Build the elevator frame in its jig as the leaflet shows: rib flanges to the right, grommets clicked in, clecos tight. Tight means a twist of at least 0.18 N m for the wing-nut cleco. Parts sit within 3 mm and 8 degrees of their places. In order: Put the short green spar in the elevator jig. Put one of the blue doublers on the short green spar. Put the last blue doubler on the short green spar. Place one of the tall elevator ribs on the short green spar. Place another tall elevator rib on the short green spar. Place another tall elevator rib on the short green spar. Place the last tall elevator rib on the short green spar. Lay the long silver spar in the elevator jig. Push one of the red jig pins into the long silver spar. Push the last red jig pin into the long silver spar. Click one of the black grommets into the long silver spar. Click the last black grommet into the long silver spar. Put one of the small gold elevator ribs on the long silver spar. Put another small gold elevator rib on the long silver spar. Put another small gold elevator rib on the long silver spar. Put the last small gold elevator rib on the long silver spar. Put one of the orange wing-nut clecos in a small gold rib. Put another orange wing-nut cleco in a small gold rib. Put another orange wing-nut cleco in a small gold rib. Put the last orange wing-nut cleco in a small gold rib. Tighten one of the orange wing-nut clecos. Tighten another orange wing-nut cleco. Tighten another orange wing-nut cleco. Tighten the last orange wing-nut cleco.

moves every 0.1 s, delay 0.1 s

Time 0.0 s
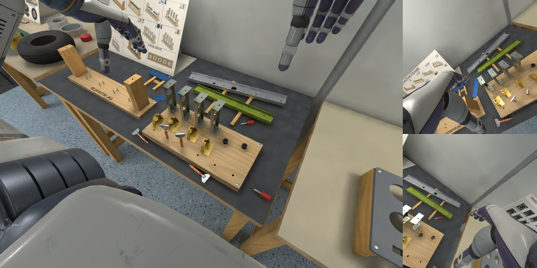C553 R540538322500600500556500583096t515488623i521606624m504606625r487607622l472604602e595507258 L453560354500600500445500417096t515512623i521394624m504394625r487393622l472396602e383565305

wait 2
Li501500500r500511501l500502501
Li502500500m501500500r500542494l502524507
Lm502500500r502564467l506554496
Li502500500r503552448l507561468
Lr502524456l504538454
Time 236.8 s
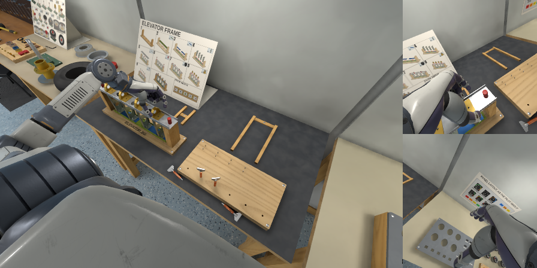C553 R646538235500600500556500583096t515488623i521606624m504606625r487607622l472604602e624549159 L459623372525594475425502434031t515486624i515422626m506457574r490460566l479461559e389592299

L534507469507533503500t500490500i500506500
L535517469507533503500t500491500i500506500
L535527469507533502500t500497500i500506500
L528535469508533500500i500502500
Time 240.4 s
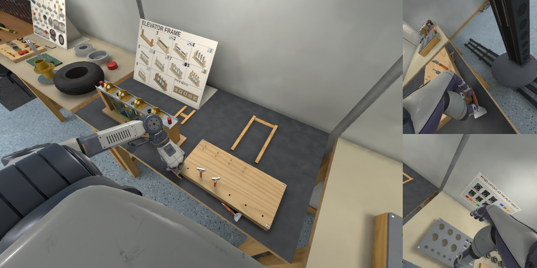C553 R646538235500600500556500583096t515488623i521606624m504606625r487607622l472604602e624549159 L472669332500600500426500567011t515472625i515435625m506456575r490460566l479461560e397602300

hold
L500500500
hold
hold
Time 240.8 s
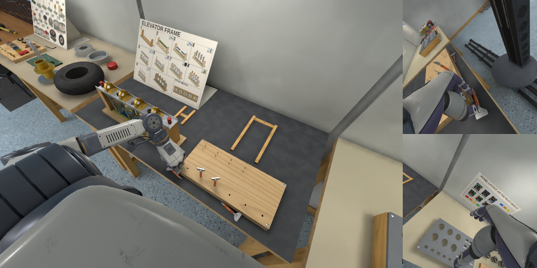C553 R646538235500600500556500583096t515488623i521606624m504606625r487607622l472604602e624549159 L472668332500600499426500567012t515472624i515434625m506456575r490460566l479461560e397602301

hold
L500493500
L500487500
L500489500
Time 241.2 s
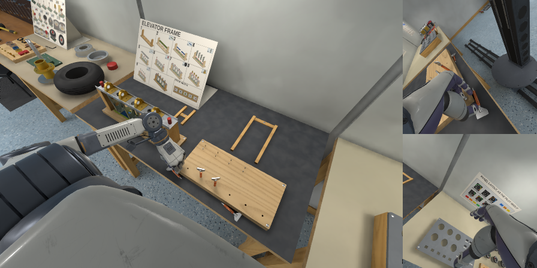C553 R646538235500600500556500583096t515488623i521606624m504606625r487607622l472604602e624549159 L472666332500600499426500567012t515472624i515434625m506456575r490460566l479461560e396601301

hold
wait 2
Lt500502500i499497501
Lt500510502i499488503
Lt500523502i499474502
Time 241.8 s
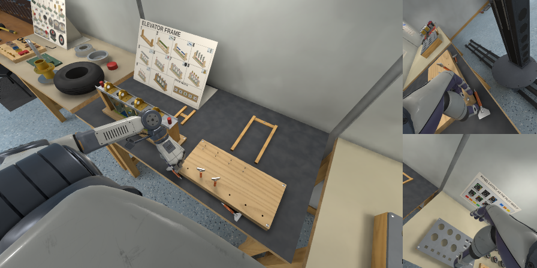C553 R646538235500600500556500583096t515488623i521606624m504606625r487607622l472604602e624549159 L472664332500600499426500567012t515473624i515434625m506456575r490460566l479461560e396600301

Lt500533499i500468498
Lt501530497i501473496
hold
hold
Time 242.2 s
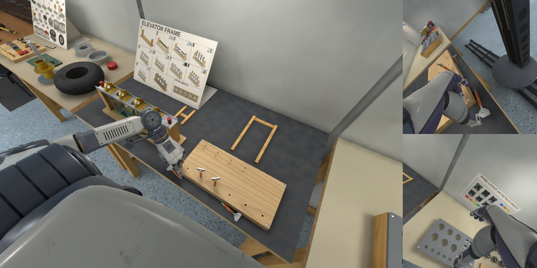C553 R646538235500600500556500583096t515488623i521606624m504606625r487607622l472604602e624549159 L472664332500600499426500567060t515504625i515401625m506456575r490460566l479461560e396600301

hold
Lt500501500
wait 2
L498496501500493500500
L496492502500486500500t500493502i500510502
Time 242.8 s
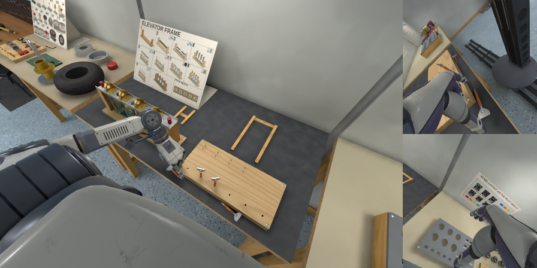C553 R646538235500600500556500583096t515488623i521606624m504606625r487607622l472604602e624549159 L472664332500600499426500567072t515512623i515395624m506456575r490460566l479461560e396600301

L494490503501479500500t500486501i500517499
L494490503501473500500i500516497
L496492502500470500500t500490500i500512490
L498495502500470500500i501512484
